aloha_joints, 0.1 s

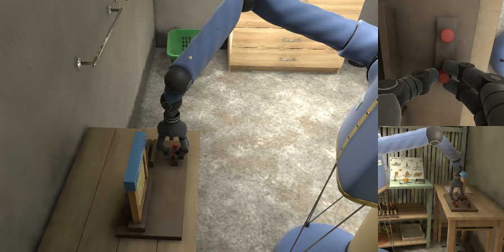R joints 107 5 -117 90 -64 17 -21, 769 119 69, 0 0 -100, -96 -27 0, 5, tips 0 -15 176, 15 12 177, -15 14 178. Torso joints 612. Base. Camera 417 983 1023, 24 -72 -65, -95 -32 0
[1.876, 0.092, -2.042, 1.578, -1.124, 0.294, -0.366, 0.03, 0.000, -0.015, 0.176, 0.015, 0.012, 0.177, -0.015, 0.014, 0.178, 0.612, 0.000, 0.000, 0.000]

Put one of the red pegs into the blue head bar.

[1.883, 0.093, -2.038, 1.580, -1.129, 0.300, -0.366, 0.00, 0.000, -0.010, 0.175, 0.015, 0.010, 0.177, -0.015, 0.010, 0.177, 0.613, 0.000, 0.000, 0.000]
